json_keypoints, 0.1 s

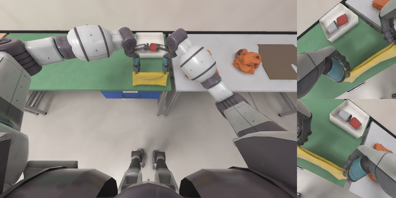R 641 -126 934, -41 1 -91, 91 -3 -41, 0, tips 24 50 152, 29 72 155, 6 68 154. L 643 90 934, -42 1 -91, -91 3 42, 0, tips 23 -50 152, 34 -69 154, 5 -68 154. Base. Head 0 63. Camera 110 0 1515, 45 0 -89, 0 -100 0
{"right": {"points": [689.8, -127.4, 1043.4, 631.5, -125.3, 938.0, 649.7, -125.9, 929.8], "thumb": [23.5, 50.5, 151.8], "index": [29.4, 72.0, 154.9], "middle": [6.4, 67.9, 153.6]}, "left": {"points": [693.2, 89.2, 1043.0, 634.2, 90.6, 938.1, 652.3, 90.0, 929.8], "thumb": [23.0, -50.3, 152.2], "index": [33.7, -69.3, 154.0], "middle": [5.0, -68.4, 153.7]}, "base": [0.0, 0.0, 0.000], "head": [0.001, 1.099]}

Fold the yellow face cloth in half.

{"right": {"points": [696.6, -127.2, 1032.5, 632.8, -125.1, 930.5, 650.5, -125.8, 921.3], "thumb": [25.3, 78.7, 138.8], "index": [28.9, 48.6, 144.9], "middle": [6.5, 59.2, 149.5]}, "left": {"points": [700.6, 88.9, 1031.5, 636.0, 91.3, 929.9, 653.7, 90.8, 920.6], "thumb": [25.8, -79.4, 138.4], "index": [29.5, -49.8, 145.3], "middle": [6.0, -59.1, 149.0]}, "base": [0.1, 0.0, 0.000]}
